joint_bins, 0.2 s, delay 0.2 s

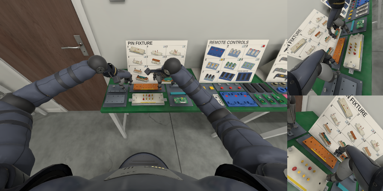R joints 49 23 -44 106 29 -94 39, 573 -89 904, -1 0 -100, 98 17 -1, 74, tips 15 2 125, 23 91 125, 7 91 125, -10 40 66, -22 39 59. L joints 69 45 -68 111 69 -65 15, 525 101 921, 0 1 -100, -68 73 0, 9, tips 15 -30 124, 15 -64 125, 7 -43 74, -10 -40 66, -21 -39 59. Torso joints 642. Base. Head 0 52. Camera 125 0 1347, 62 0 -79, 0 -100 0

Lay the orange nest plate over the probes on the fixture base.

131 114 121 107 116 135 134 196 128 128 128 128 128 128 128 128 128 128 128 128 128 128 128 128 128 128 128 128 128 128 24 128 128 128 128 128 128 128 128 128 128 128 128 128 128 128 128 128 128 128 128 128
